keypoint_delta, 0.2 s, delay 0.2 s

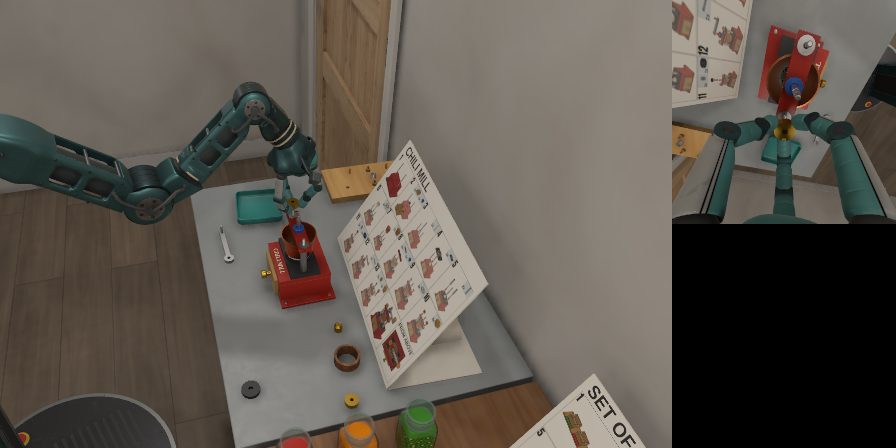R -66 843 1000, 0 100 -1, -100 0 -2, 20, tips 0 -17 152, 16 9 152, -16 9 152. Base. Camera 1025, 2 67 74, 100 -3 0

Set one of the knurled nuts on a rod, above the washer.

R501507499485500500514500501t500511495i486491493m513492493 B500500500
